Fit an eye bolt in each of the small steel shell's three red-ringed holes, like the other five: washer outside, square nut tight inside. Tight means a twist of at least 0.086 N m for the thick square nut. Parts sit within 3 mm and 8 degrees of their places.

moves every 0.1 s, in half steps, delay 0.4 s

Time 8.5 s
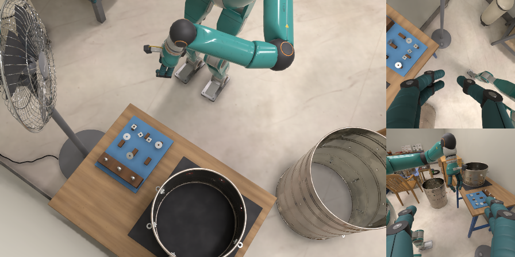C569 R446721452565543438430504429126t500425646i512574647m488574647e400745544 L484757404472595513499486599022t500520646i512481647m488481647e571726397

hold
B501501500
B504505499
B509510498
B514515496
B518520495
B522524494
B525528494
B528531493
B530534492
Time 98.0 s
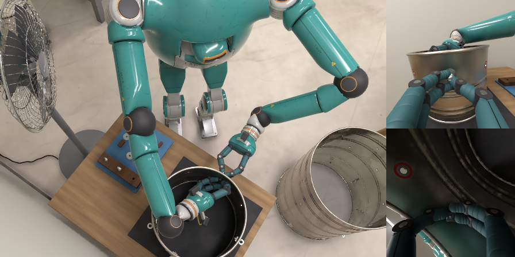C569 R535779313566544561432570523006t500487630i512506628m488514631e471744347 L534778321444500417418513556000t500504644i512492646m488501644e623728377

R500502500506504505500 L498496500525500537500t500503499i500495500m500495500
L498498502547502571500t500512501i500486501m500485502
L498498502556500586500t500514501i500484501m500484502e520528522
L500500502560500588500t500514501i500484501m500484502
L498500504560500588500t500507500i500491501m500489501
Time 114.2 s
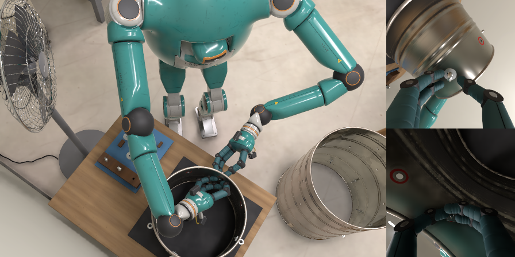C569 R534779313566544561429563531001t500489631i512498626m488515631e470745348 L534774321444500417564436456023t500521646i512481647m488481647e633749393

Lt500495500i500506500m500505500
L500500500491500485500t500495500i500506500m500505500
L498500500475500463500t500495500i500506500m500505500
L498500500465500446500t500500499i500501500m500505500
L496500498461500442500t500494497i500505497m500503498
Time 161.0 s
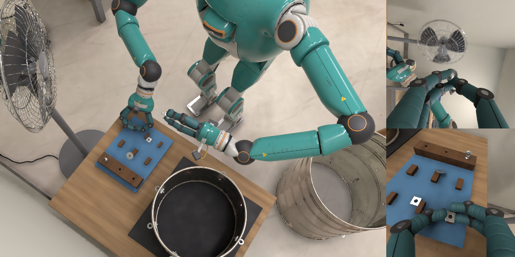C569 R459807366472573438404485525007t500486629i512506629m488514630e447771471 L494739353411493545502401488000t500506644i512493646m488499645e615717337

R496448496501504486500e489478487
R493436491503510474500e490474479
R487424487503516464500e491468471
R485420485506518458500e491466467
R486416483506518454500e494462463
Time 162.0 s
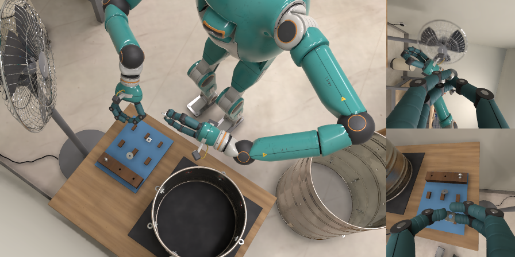C569 R456777362493583444410519540007t500486629i512506629m488514630e442758460 L494739353411493545502401488000t500506644i512493646m488499645e615717337

R487428487506516460500
R487438489503514466500
R491456491503510474500
R495470493502508482500
R496484496
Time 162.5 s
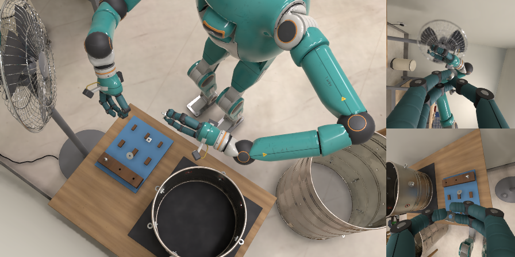C569 R453757358517583448431548554007t500486629i512506629m488514630e442749452 L494739353411493545502401488000t500506644i512493646m488499645e615717337

R498492498500502498500
hold
hold
R500502502500500500500
hold
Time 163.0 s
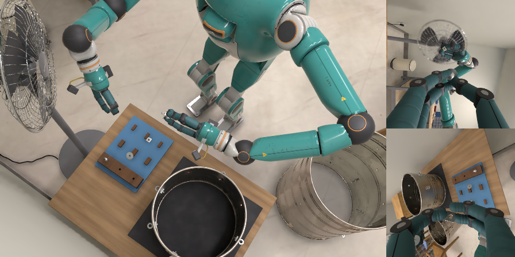C569 R451746356530580447448560561007t500486629i512506629m488514630e442742448 L494739353411493545502401488000t500506644i512493646m488499645e615717337

hold
hold
Rt500502500m500496498 B501501505
B503506519
R500500498 B506511537
B508515550
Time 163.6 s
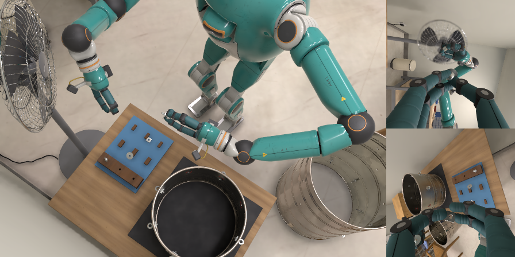C569 R451746356530580447448560561007t500486629i512506629m488514630e442742448 L494739353411493545502401488000t500506644i512493646m488499645e615717337

B509516552
B508513542
B504508525
hold
B500500501
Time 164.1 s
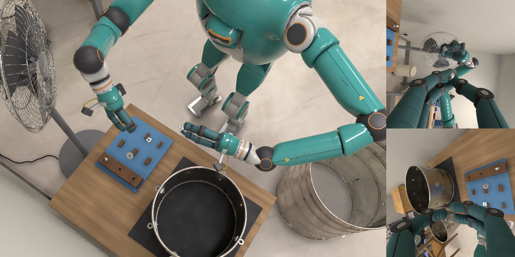C569 R469746336537580452441560554007t500486629i512506629m488514630e448742426 L511739339406493532504401488000t500506644i512493646m488499645e634717340

B500500501
B501501503
B501501505
B501502507
B501503509
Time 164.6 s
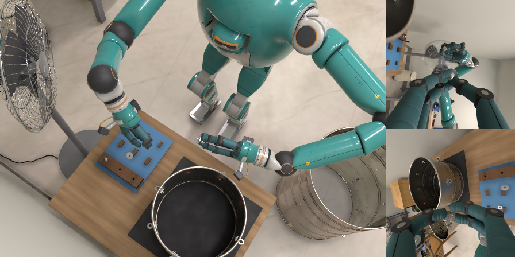C569 R475746331539580454438560551007t500486629i512506629m488514630e450742419 L518739336404493528504401489000t500506644i512493646m488499645e640717341

B502503510
B502503510
B502503511
B502504513
B503504514
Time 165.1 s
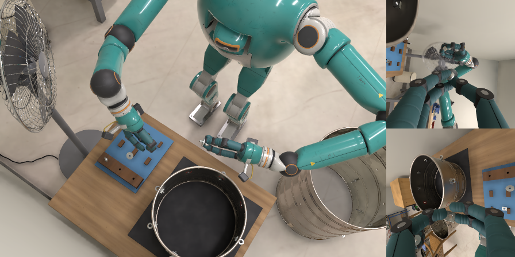C569 R479746328540580455437560549007t500486629i512506629m488514630e452742416 L521739334404493525505401489000t500506644i512493646m488499645e643717342

B503504514
B503504515
B502505516
B502505517
B503505517
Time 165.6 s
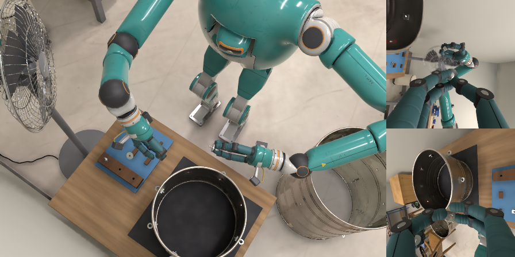C569 R486746322542580457435560546007t500486629i512506629m488514630e454742409 L528739330402493521505401489000t500506644i512493646m488499645e649717344

B503505517
B503506517
B503506518
B503505518
B503505518
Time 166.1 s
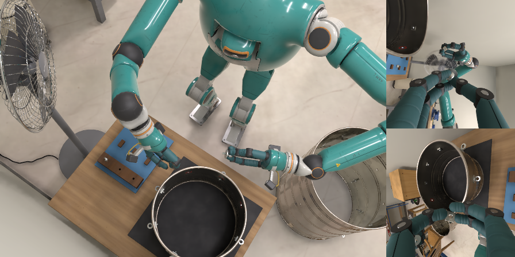C569 R497746314545580460432560542007t500486629i512506629m488514630e460742398 L538739325401493514506401489000t500506644i512493646m488499645e659717348

B503505517
B503505517
B503505517
B503505517
B503505516
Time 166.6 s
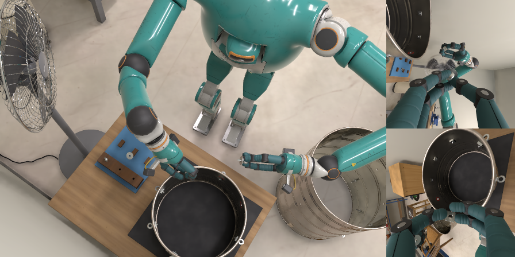C569 R507746308548580462429560538007t500486629i512506629m488514630e464742391 L548739321401493508507401490000t500506644i512493646m488499645e666717351

B503505515
B503504514
B502504514
B502504513
B502504512
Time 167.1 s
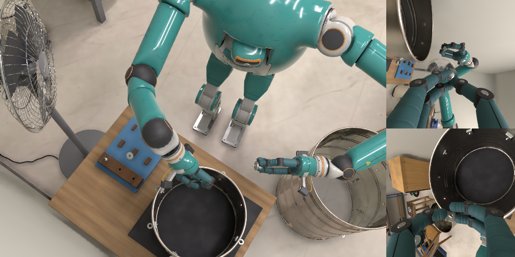C569 R519746302550580466427560533007t500486629i512506629m488514630e471742381 L558739318400493501507401490000t500506644i512493646m488499645e675717356

B502503510
B502503509
B501502508
B501502507
B501502506
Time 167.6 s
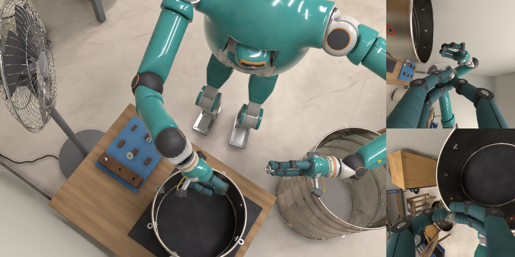C569 R527746298551580468426560529007t500486629i512506629m488514630e475742375 L565739316400493497508401491000t500506644i512493646m488499645e680717359

B501501504
B500500503
hold
hold
hold
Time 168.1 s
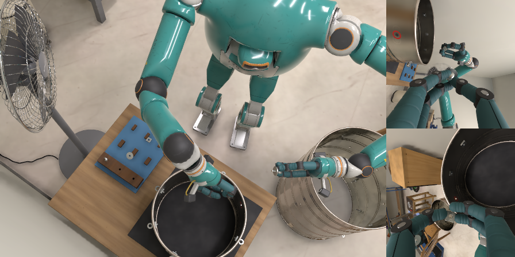C569 R531746296552580469425560527007t500486629i512506629m488514630e478742372 L570739315400493494508401491000t500506644i512493646m488499645e683717361

hold
hold
hold
R500498500505504494500 L500510496506500501500
R498498498509506487500 L503522492514500499500
R498500496514510481500 L503532488522498500500
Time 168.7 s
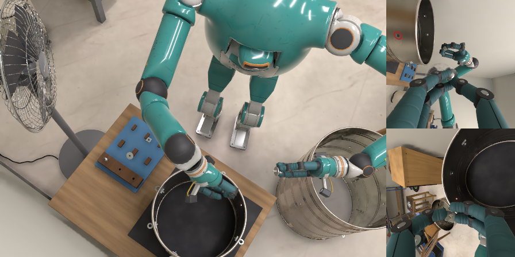C569 R532746296552580470425560527007t500486629i512506629m488514630e478742371 L570739315400493494508401491000t500506644i512493646m488499645e684717362

R498500496518512476500 L503540486526498501500
R497506490523516470500 L504552480532498499500
R496514483525518466500 L502558478538498500500
R494526477528518465500 L498564476542498498500
R494538477525518466500 L495566473542498498500
R504554496521516472500 L489564471540498500500
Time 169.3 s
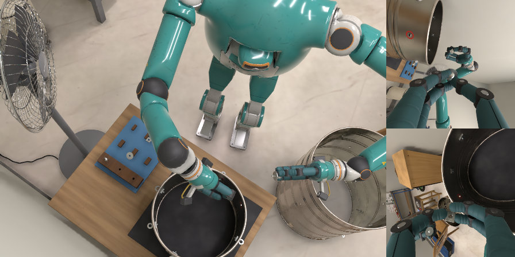C569 R532746296561575473435566538007t500486629i512506629m488514630e479743371 L571746313401494492508403476000t500506644i512493646m488499645e683720360

R514564519516512477500 L487560473538498500500e470528473
R519560536509508487500 L488552477534498499500e474518477
R520550540 L492542481528498499500
R517536534 L493534485520498498500
R512524523 L495524489514498499500
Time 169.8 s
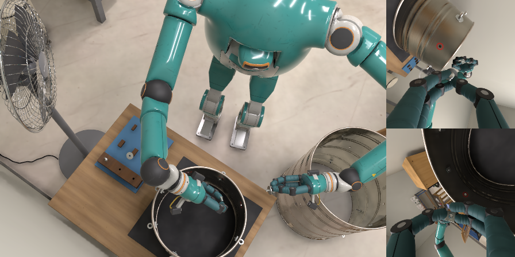C569 R532756293578558478467569564007t500486629i512506629m488514630e482754375 L569764305401499489508421440000t500506644i512493646m488499645e676730354

R507514513 L497512494508498499500
R503508506 L500504498
hold
R500500500 L500502500
hold
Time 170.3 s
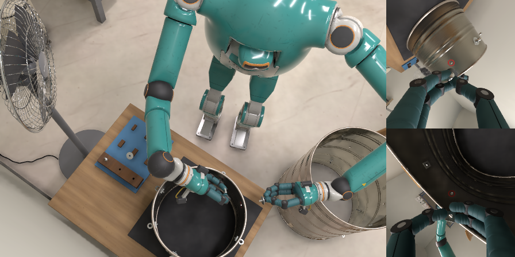C569 R536766301580556477471569567007t500486629i512506629m488514630e482765382 L567774301401502488508435424000t500506644i512493646m488499645e672733351

hold
hold
L488500499502500498500
L474500497502500496500
L462500498503500494500
L458502498503498494500
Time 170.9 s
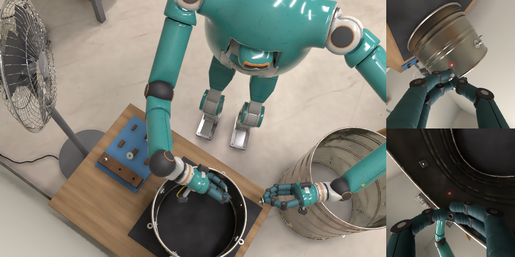C569 R536766301580556478471569567007t500486629i512506629m488514630e482765382 L567774300401502488508435424000t500506644i512493646m488499645e672733351

L462500496501498492500
L470496495501500492500
L480496494501500492500
L488498495503500494500
L492500497
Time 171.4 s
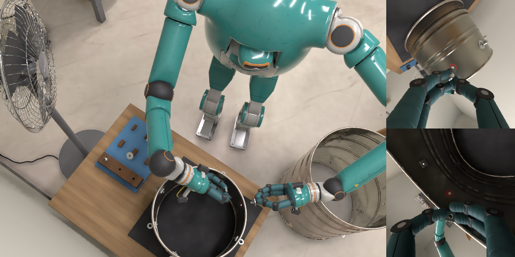C569 R536766301580556478471569567007t500486629i512506629m488514630e482765382 L560774300401506488506437423000t500506644i512493646m488499645e669734348

L492500499
L494500499
L494500499
L494500499
L492498499
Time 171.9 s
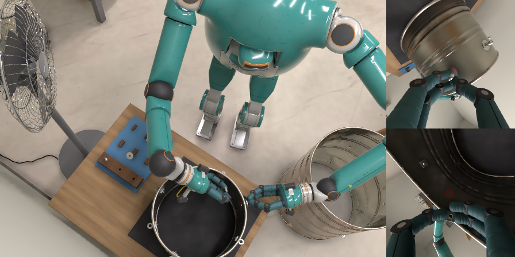C569 R536766301580556478471569567007t500486629i512506629m488514630e482765382 L555774299401512488502437422000t500506644i512493646m488499645e666732346

L494498499
L494500499
L492500497
L490500497
L492500499
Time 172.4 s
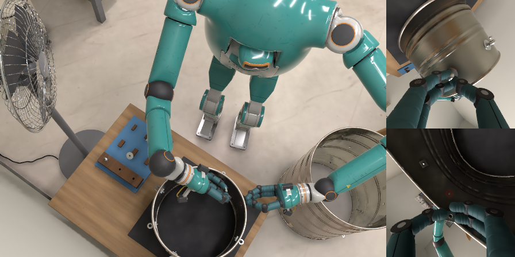C569 R536766301580556478471569567007t500486629i512506629m488514630e482765382 L553774299401512488502437422000t500506644i512493646m488499645e665733345

L494500499
L492500499
L490500499
hold
hold
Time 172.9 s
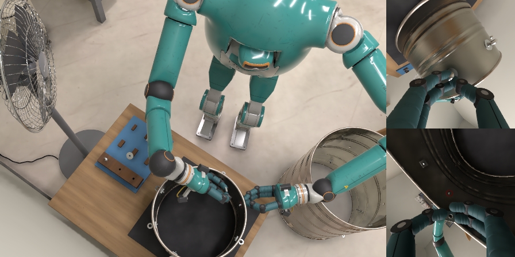C569 R537766301580556478471569567007t500486629i512506629m488514630e482765382 L551774298401512488502437422000t500506644i512493646m488499645e663733344

hold
R505512488498498500500 L496500498543500510500e485486487
R510526477496494502500 L498500496588500521500
R513540467494492501500 L499500492606500524500
R518546462494492501500 L499502494608500525500
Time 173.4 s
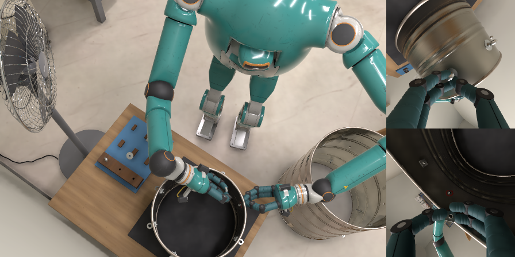C569 R537766301580556478471569567007t500486629i512506629m488514630e482765382 L551774298401512488502437422000t500505643i512493646m488499645e663733344

R520548462494492501500 L499504494608500525500t500491496
R522546462492494501500 L498504496610500527500e475508488
R524532476494496501500 L498506498608500525500
R525514492 L496506500608500525500
R518502502 L496508502608500525500
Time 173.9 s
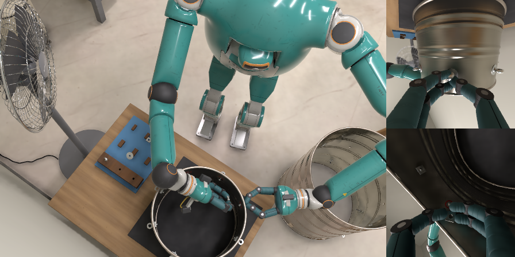C569 R539774295581555480467571562007t500486629i512506629m488514630e486762378 L551774297400503493507504400000t500505643i512493646m488499645e658731341

L496508504610500527500e490510497
R500500500 L495508506610500527500
L495506508608500525500
L495504508608500525500
L495504508602500524500e504494500
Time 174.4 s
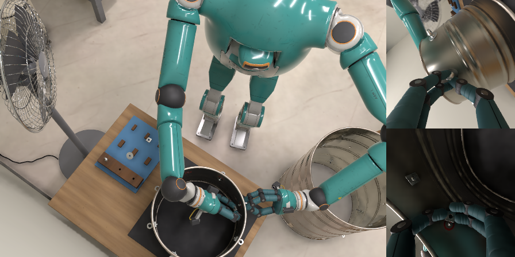C569 R546781290581555481464573558007t500486629i512506629m488514630e492758375 L552776296401488488494591459000t500505644i512493646m488499645e654735339

L495502508565500516500e500494498
hold
R500500500
hold
R500498502 L496500504500502502500
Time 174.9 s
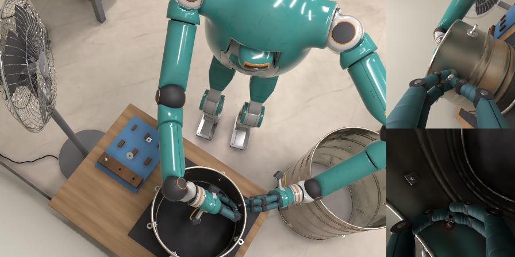C569 R546781290581555481464573558007t500486629i512506629m488514630e492759375 L552777296405485474474583549000t500505644i512493647m488499645e655734339

R499492510 L496500502499504508500
R498488518 L496502502499504512500
R501492514498500500500
R505498507 L496500504500502504500
R508500503500500500500
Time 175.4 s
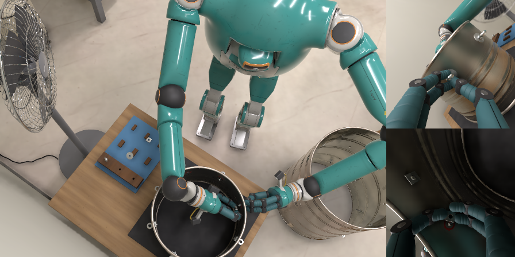C569 R546780290581555481464573558007t500486629i512506629m488514630e492759375 L552777296405484474472580553000t500505644i512493647m488499645e655735339

R508500503 L496500502492502499500
L496498500459502490500
R504500502 L496494498425500483500
L496492496408500479500e488496495
L496492498402502478500e489490493
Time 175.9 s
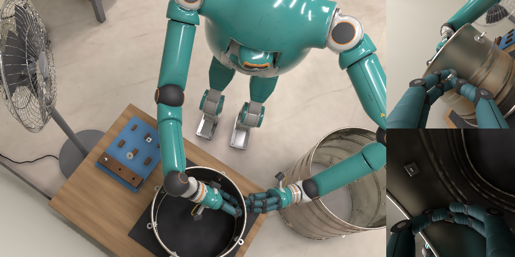C569 R547779293581555480464573558007t500486630i512506629m488513630e491762377 L552777296405479476470580551000t500505643i512493647m488499645e653737339

L496490498402502478500e493488493
L496490500402502478500e500486496
L496488502402500478500e504480498
L496490502400500476500
L496490504400502476500
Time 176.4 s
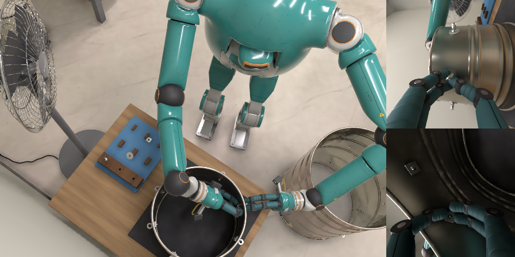C569 R547779293581555480464573558007t500485630i512506629m488513630e491762377 L552776296402484491486596476000t500505643i512492647m488499645e651736338

L495490506402502476500
L493490505402502478500
L493492507402502478500
L493494507402502476500e523484510
R506502501 L495494510402502476500e525490512
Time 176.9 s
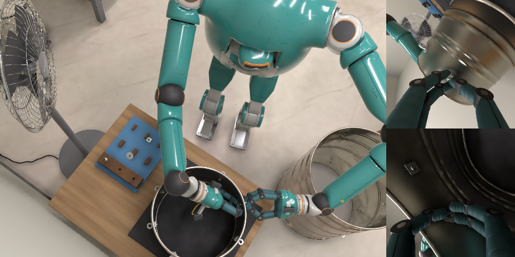C569 R547779293581555480464573558007t500486630i512506629m488513630e491761377 L552775296400499499500549413000t500505643i512493647m488499645e653732338

L495496510402502478500e527502517
L495498510410502479500
L495498508441500486500
hold
hold
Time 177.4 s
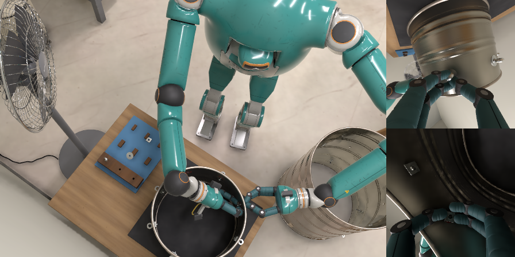C569 R547779293581555480464573558007t500486630i512506629m488513630e491762377 L551774298402515492501461408000t500505643i512493647m488499645e660728341

hold
L498500502
L500500502
L502500502
L506500505
hold
L508500503
Lm500507497
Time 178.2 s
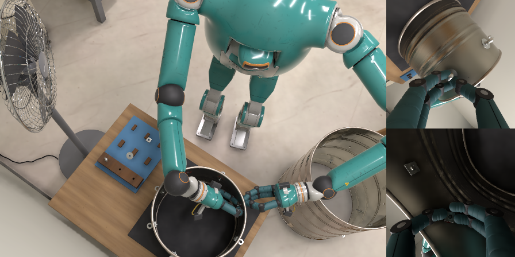C569 R547779293581555480465573558007t500486630i512506629m488513630e491761377 L551774298403519486498432427000t500505644i512493647m488499645e664730344

hold
Lt500490495
hold
hold
hold
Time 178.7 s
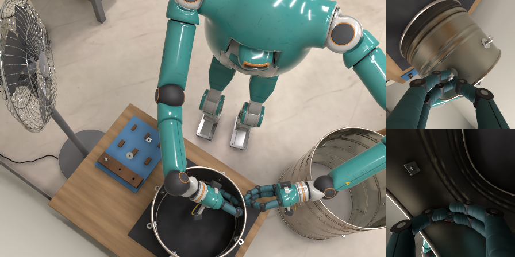C569 R547779293581555480465573558007t500486630i512506629m488513630e491762377 L552774299403519486498432427000t500506644i512493647m488499645e665730345

hold
hold
hold
hold
hold
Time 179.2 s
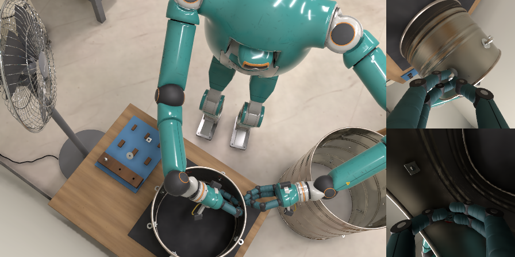C569 R547779293581555480465573558007t500486630i512506629m488513630e491762377 L552774299403519486498432427000t500505644i512493647m488500645e665730345

hold
Rt500503498i500499500m500497500
hold
hold
hold
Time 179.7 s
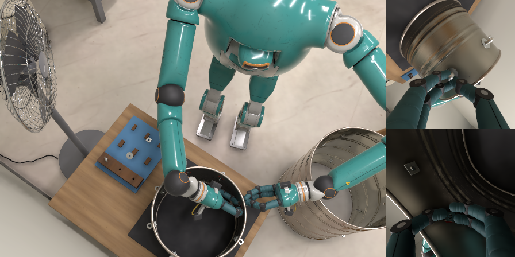C569 R547779293581555480465573558007t500486630i512506629m488513630e491762377 L552774299403519486498432427000t500505644i512493647m488500645e665730345

L506500501
L508500503
hold
hold
hold
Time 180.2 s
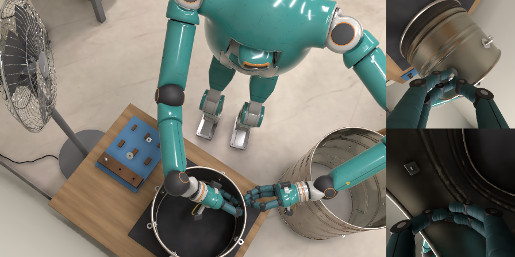C569 R547779293581555480464573558006t500486630i512505629m488513630e491761377 L552774299403519486498432427000t500505644i512493647m488500645e665730345

hold
hold
hold
hold
hold
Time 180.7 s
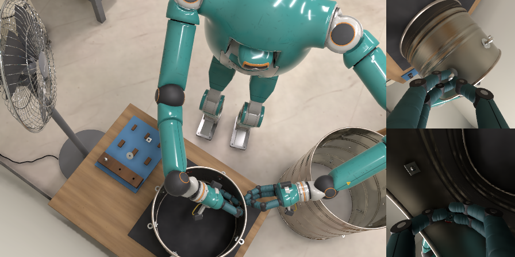C569 R547779293581555480464573558006t500486629i512505629m488513630e492761377 L552774299403519486498432427000t500506644i512493647m488500645e665730345

R502502500m500498500 L504498500
Rt500501499m500499500 L502498500t500483491i500515493m500511494
R500502500t500499500m500501500 L498500500t500478486i500520489m500516490
R498500500t500498500i500502500m500502500 L496500500t500477486
R496500500507496495500t500497500i500504500m500504500 L496498498m500516491
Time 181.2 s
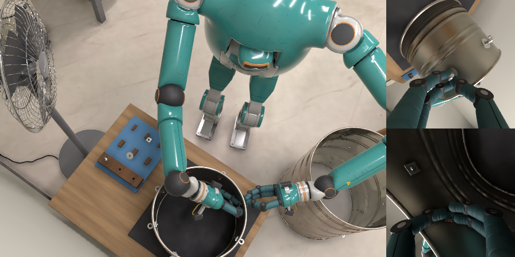C569 R547779293581555480464573558006t500486629i512505629m488513630e492761377 L552774299403519486498432427000t500506644i512493647m488500645e665730345

R496500500511492489500t500496500i500505500m500504500 L496498498
R498500498513490485500m500501500
R502498500515490485500t500499500i500507501 L498500500
R506498501515490487500t500501500
R508498501511492489500
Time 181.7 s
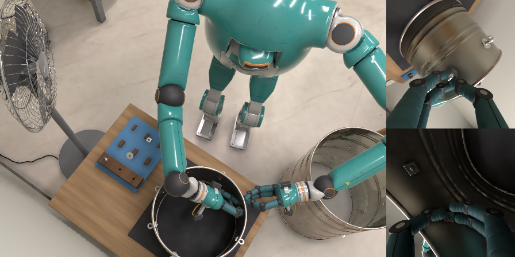C569 R547779293583554484465572559011t500483630i512508629m488515630e492759375 L552774299403519486498432427000t500504644i512493646m488501644e665730344

R506498503507494493500
Ri500501500
hold
hold
hold
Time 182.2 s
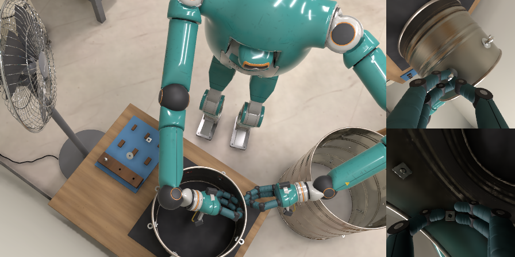C569 R548779293589545496468569565016t500482629i512515630m488516630e495749370 L551774299403519486498432427000t500504644i512493646m488501644e664730344

hold
Rt500501500
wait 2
R502500498
R504500498t500504500i500496500m500497500
R504500498t500505500i500495500m500496500
hold
Rt500501499i500499499m500499500
Rt500507495i500496497m500494497
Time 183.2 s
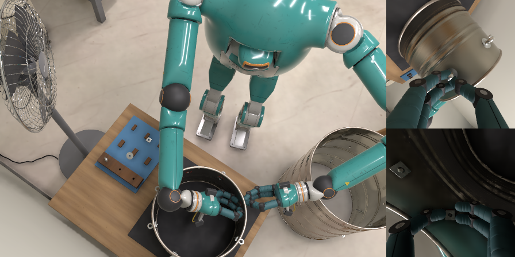C569 R548779293590544498468568566014t500484629i512515630m488515630e496747369 L551774299403519486498432427000t500504644i512493646m488501644e664730344

Rt500512491i500491494m500489494
Rt500514491m500488494 Lt500483490i500516492m500511493
Rt500514491i500492496m500487494 Lt500494497i500506498m500504498
Ri500496499m500486494 Lt500501500i500499500m500499500
Rt500512492i500499501m500487495 Lt500502500i500498500m500498500
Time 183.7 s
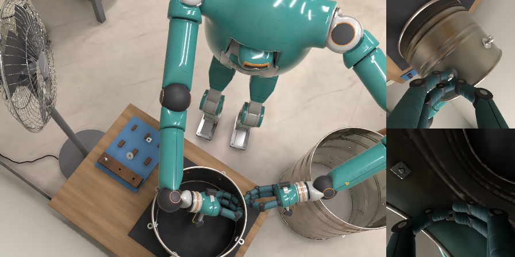C569 R548779293590544498468568565009t500486629i512511629m488514630e496746369 L551774299403519486498432427000t500504644i512493646m488501644e664730344

Rt500511493i500501502m500488496 Lt500503500i500497500m500498500
Rt500509494i500503502m500489496 Lt500505500i500496499m500497499
Rt500508495i500503502m500490497 Lt500513501i500488499m500485501
Rt500507495i500504502m500492497 Lt500513502i500487500m500484502
Rt500506496m500492498 Lt500513502i500490500m500486502
